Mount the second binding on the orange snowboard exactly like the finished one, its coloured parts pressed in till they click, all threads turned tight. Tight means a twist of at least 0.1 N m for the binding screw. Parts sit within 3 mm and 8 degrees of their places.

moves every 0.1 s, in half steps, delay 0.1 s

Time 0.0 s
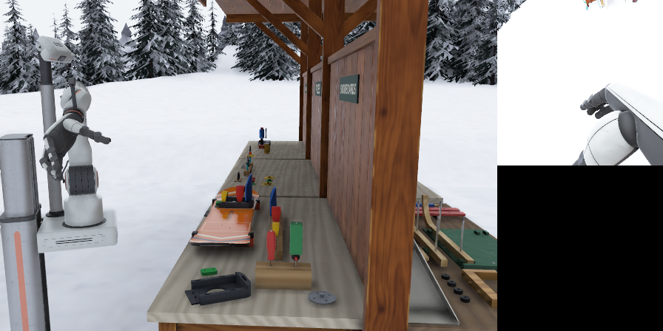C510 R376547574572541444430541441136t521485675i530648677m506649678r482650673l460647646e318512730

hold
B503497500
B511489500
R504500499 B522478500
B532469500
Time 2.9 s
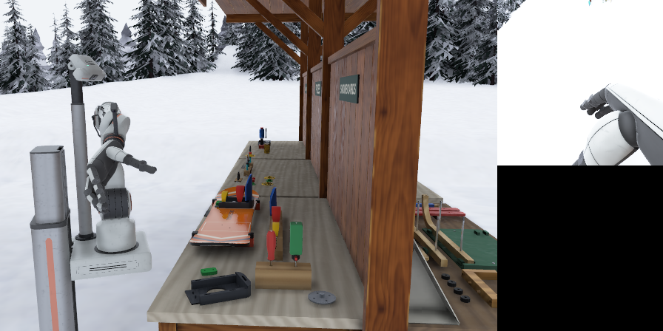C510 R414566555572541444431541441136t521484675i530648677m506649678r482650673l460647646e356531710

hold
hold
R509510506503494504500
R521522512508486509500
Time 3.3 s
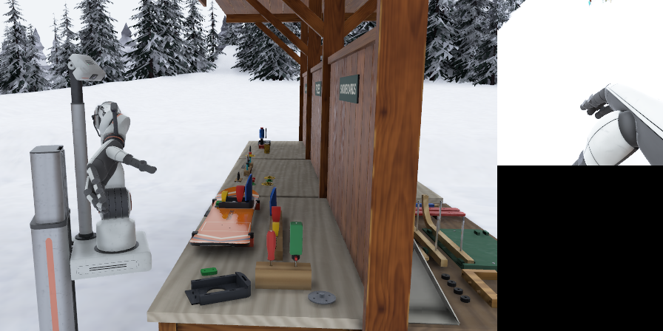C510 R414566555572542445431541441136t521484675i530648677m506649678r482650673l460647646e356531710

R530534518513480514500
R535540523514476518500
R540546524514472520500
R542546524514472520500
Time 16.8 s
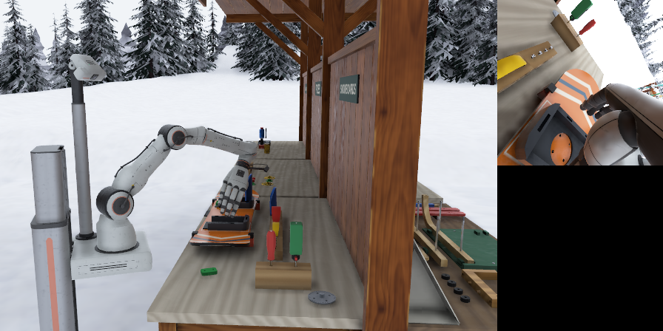C510 R482636747469595503492500400136t521485675i530648677m505648678r482649673l460645647e420551716

hold
hold
hold
Ri499500500m500491500r500498500
Ri497500499m500459492r500471500l501490505
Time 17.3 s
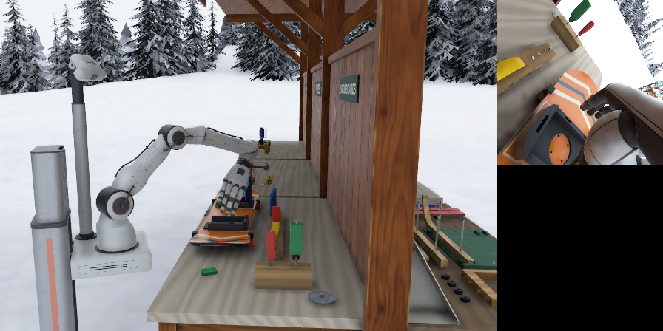C510 R482635747469595503493500400136t521485675i529648677m505648678r482649673l460645647e420551716

Rt500499500i494501499m502426464r501427478l504452506
Ri494501499m503429441r503417443l510416479
Ri497504498m501458439r503442426l509423439
Ri497504498r503480445l507462438
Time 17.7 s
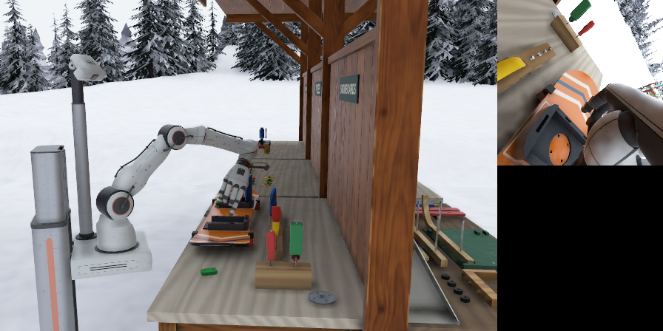C510 R482635747469595503492500400099t521484675i523644678m508564621r485559620l469560627e420551716

Rm501497486l501495459
Rm501500496r501500493l500501490
R499498494t500503501i500499500m501500498l501501494
R499492474502496498500t500508501i500494500
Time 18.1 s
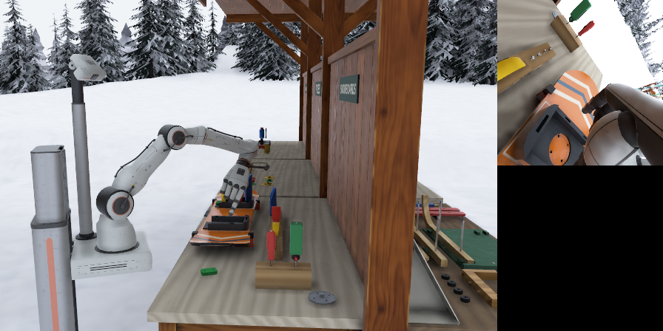C510 R482635747469595502493500400096t521485675i522642678m509562606r486556595l470554588e420551716

R500486449501492496500t500511502i500492500
R500478422502486491500t500512501i500492499l500500499
R501474406502482489500t500512500i500492499
R502470393502480489500t500510500i500490500
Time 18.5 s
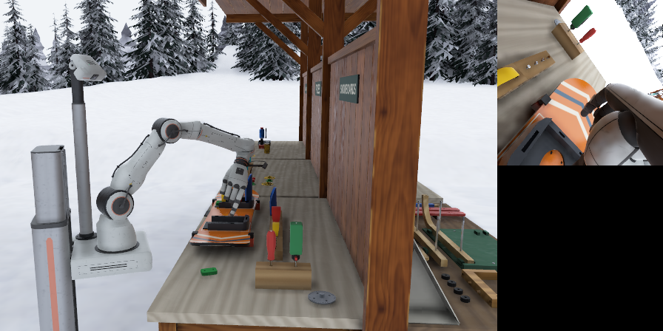C510 R482632735473596502501502400078t522497677i522632678m509562606r486556594l470555585e415544710

R506470392500480490500t500509500i500489500
R510468392500482488500t500510500i500488500
R513466393500482488500t500510499i500489499
R513466393502480489500t500509499i500489491
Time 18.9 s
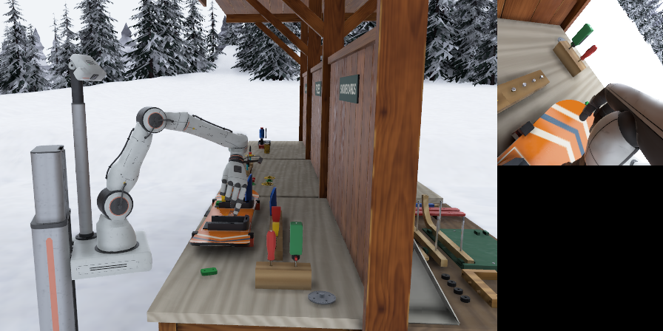C510 R485626712481598500515503401058t522510677i522618678m509562606r486556594l470555585e403532696

R515468395502480489500t500509499i501488483
R517470394501482487500t500509494i502489481
R519470396501482487500t500511486i502490487
R521470394502482489500t500509484i501491494
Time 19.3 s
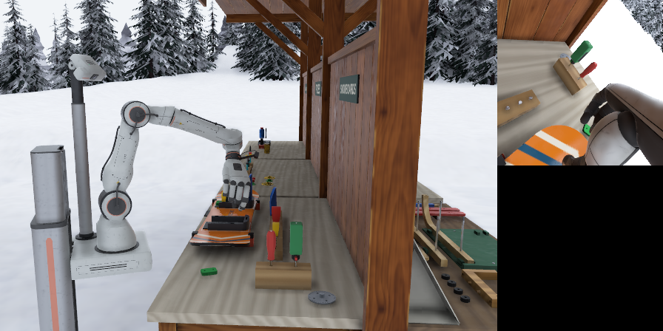C510 R490619686489599502532505405035t522525671i524600658m509562606r486556594l470555585e387525682

R523472395502482489500t500504491i500497499
R527474394501482487500t501506491i500496500
R529474392503482487500t502510494
R529476394504484489500t500501500m500500499r499501499l500500499
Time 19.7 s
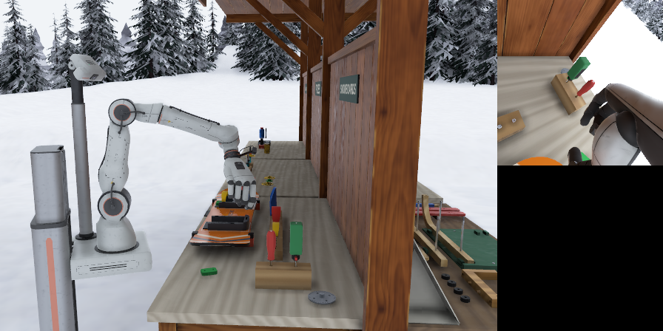C510 R496614663496600505545506411023t523534657i524594657m509562606r486556594l470555585e379523676

R533480395503484487500t500502500i501494498m500500496r500501497l500501497
R537484394503482487500t500499499i500499500m499500500r500501500l501500500
R537486392503482487500t501502496i500501500m500500501r500500501l500500501
R540490396504484489500
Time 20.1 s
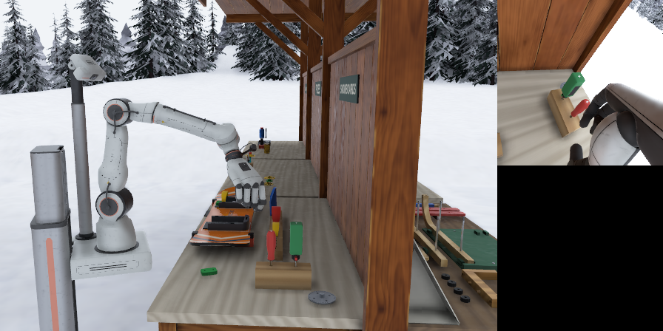C510 R504610641503600509557506418020t523535656i524592656m509561604r486557594l470555584e379523674

R544494395504484489500t501502499i500501500
R548502396504484489500t501506499i501496499m500500499r500500498l501500498
R549508400505484487500t501503500i500499500m500500501r500500499l501500500
R555516401505484487500t500503499i500498499m499500500l501500499
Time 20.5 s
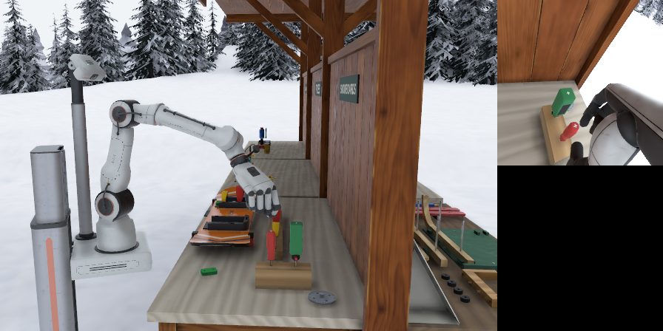C510 R514611619508599515568506427015t524539654i525591656m509562605r486557593l470555584e389525667

R556524407504484489500t500500501i499502501m500500501r500500501l500500501
R559534412504484489500
R563544418506484489500
R567554427506484489500
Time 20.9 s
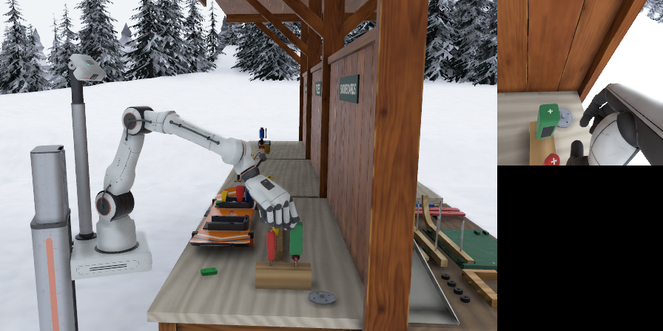C510 R526616603511597520576505435016t524540655i524593657m509562605r486557594l470555585e400530659

R567562437506484489500
R565570448506484489500
R564580456506484491500
R563584471506484491500
